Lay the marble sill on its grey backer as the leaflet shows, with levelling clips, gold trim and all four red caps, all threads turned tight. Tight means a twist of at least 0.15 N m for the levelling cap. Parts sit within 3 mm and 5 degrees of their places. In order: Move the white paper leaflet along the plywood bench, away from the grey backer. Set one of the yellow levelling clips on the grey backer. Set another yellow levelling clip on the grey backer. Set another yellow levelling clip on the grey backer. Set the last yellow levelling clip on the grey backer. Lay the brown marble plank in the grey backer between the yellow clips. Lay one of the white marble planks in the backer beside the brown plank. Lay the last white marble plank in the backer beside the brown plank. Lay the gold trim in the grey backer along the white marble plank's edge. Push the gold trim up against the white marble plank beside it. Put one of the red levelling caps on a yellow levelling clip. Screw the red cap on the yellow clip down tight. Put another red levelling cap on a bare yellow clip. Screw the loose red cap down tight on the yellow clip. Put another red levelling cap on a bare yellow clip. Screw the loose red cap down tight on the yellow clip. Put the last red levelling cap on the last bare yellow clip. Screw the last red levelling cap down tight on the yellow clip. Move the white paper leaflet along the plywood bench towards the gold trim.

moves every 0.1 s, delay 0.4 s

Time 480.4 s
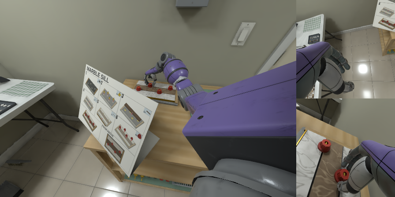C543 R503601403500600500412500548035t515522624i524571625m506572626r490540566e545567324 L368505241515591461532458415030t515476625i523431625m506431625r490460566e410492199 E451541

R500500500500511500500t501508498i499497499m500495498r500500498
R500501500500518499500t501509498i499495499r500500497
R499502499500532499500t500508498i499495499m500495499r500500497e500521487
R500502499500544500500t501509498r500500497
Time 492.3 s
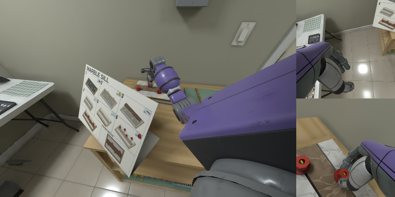C543 R503602403501600500479500598017t515530624i524564625m506562625r490541565e541579317 L368505241515591461532458415030t515476625i523431625m506431625r490460566e410492199 E451541

R500501499500517500500t503523492i498488496m499488495r500500497
R500501500500518500500t505525490i498487495m499486494
R501501500500518500500t507528489i498485495m499484493r500501497
R501501499500518500500t509530487m499483492r500501497
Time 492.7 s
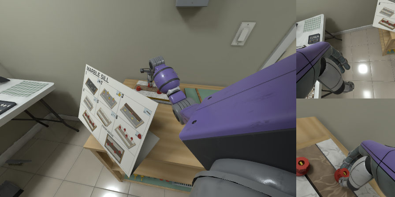C543 R503602402500600500486500599015t514532624i524563625m507562625r490541562e540579317 L368505241515591461532458415030t515476625i523431625m506431625r490460566e410492199 E451541

R501501500499518500500
R501501499499518500500t511529487r500501498
R501501499500519499500t513530487
R502501499500518499500
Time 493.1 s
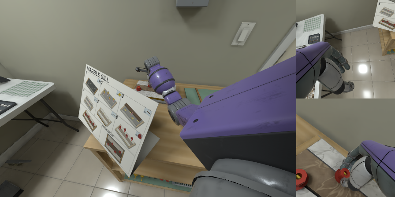C543 R503602402499600500509500600015t511533623i524562625m507563625r490541559e536580316 L368505241515591461532458415030t515476625i523431625m506431625r490460566e410492199 E451541

R502501499499518500500t517529488m498481491
R502501499499517500500
R501501499499512500500t519529488i496487495
hold
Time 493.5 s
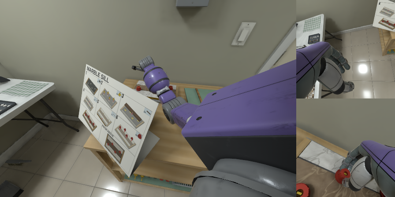C543 R502602402499600501534500594013t507534623i525560625m508564625r490542556e530579317 L368505241515591461532458415030t515476625i523431625m506431625r490460566e410492199 E451541

Rt521529487m497481491
hold
Rt522530486i496486494
hold
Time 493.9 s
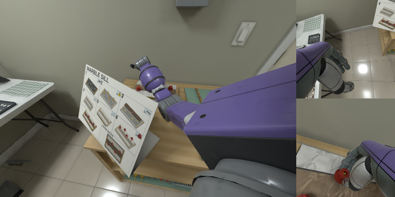C543 R503602402499600500554500584012t506534623i525561625m508563625r490543556e525576318 L368505241515591461532458415030t515476625i523431625m506431625r490460566e410492199 E451541

hold
Rt513516496i497493498m498490496
Rt499500500i500499500m500499500
Rt499499500i500501500m501501500
Rt500498500i500501500m501502500
Rt501498500i499502500m500503500
Rt501497500i499502500m500504500
Rt504491500i500508499m500510500r500499504
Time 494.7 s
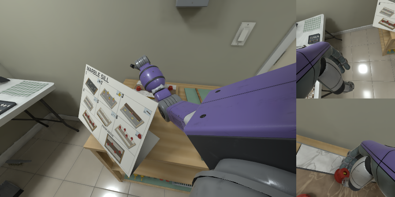C543 R503602402499600500554500584014t507533623i526562625m507563625r490543556e525576318 L368505241515591461532458415030t515476625i523431625m506431625r490460566e410492199 E451541

Rt506488501i499513499m499515500r500499505
Rt506490501i498511500m499515500r500499505
Rt504494501i498504501m498505500r500499505
Rt503498501m499498501r500499505
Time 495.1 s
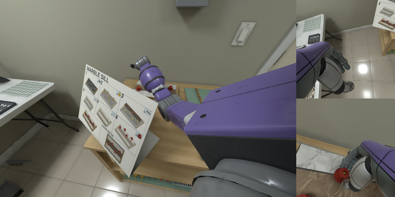C543 R503602402499600500555501584019t507531623i526565625m508565625r490543556e525576318 L368505241515591461532458415030t515476625i523431625m506431625r490460566e410492199 E451541

Rt502499500
R500494501500498499500m500497500
R500486501500494499500r500500501
R500476500500492500500
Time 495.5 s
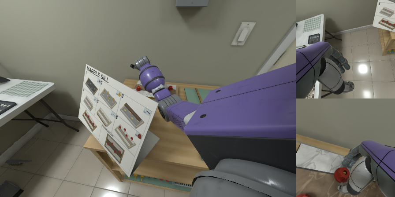C543 R503602402499600500555501584044t513519624i524577625m507580625r490541562e525576318 L368505241515591461532458415030t515476625i523431625m506431625r490460566e410492199 E451541

R500469500500495500500
R500471500500498500500
hold
R500498500
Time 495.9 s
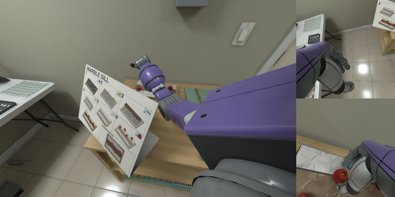C543 R503599402500600500551500586042t515518624i524576626m506576625r490540565e525575318 L368505241515591461532458415030t515476625i523431625m506431625r490460566e410492199 E451541

hold
R500500500
B500500496
B500500486
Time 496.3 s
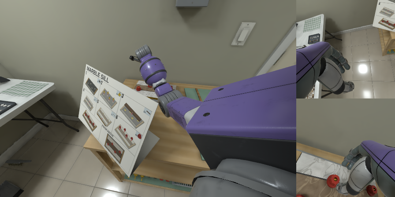C543 R503589402500600500547500588042t515518624i524576626m506576625r490540566e525572320 L368505241515591461532458415030t515476625i523431625m506431625r490460566e410492199 E451541

B501501471
B502501456
B502501444
B502501435
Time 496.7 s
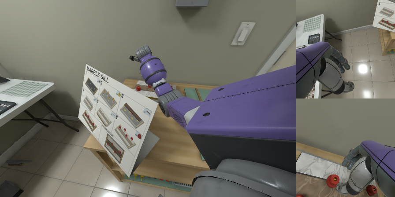C543 R503589402500600500547500588042t515518624i524576626m506576625r490540566e525572320 L368505241515591461532458415030t515476625i523431625m506431625r490460566e410492199 E451541

B502501430
B502501429
B502501429
B502501437
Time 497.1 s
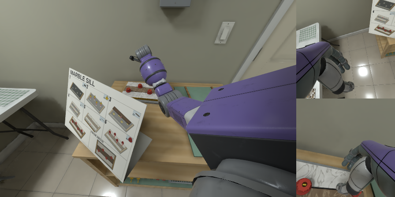C543 R503589402500600500547500588042t515518624i524576626m506576625r490540566e528572320 L368505241515591461532458415030t515476625i523431625m506431625r490460566e410492202 E451541

B502501447
B502501458
B501501470
B500500486
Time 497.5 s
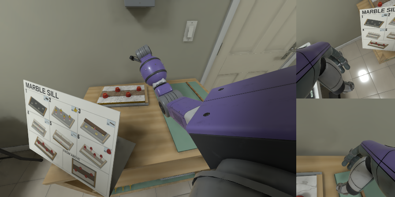C543 R503589402500600500547500588042t515518624i524576626m506576625r490540566e525572320 L368505241515591461532458415030t515476625i523431625m506431625r490460566e410492199 E451541

hold
hold
hold
hold
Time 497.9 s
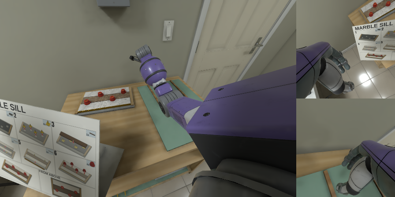C543 R503589402500600500547500588042t515518624i524576626m506576625r490540566e525572320 L368505241515591461532458415030t515476625i523431625m506431625r490460566e410492199 E451541

hold
hold
R500496500 L500496500
R500489500e497491498 L501489499e502490501
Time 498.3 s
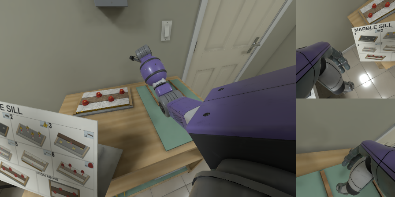C543 R503589402500600500547500588042t515518624i524576626m506576625r490540566e525572320 L368505241515591461532458415030t515476625i523431625m506431625r490460566e410492199 E451541

R500481501e495482497 L502481499500500501500e503482499
R500476501501500501500e495476497 L501475499501500501500e507476504
R500472500e496474498 L500472500e513471514
R500472500e497472497 L501472500e515470514
R500474500e497472497 L501474500500500501500e519468517
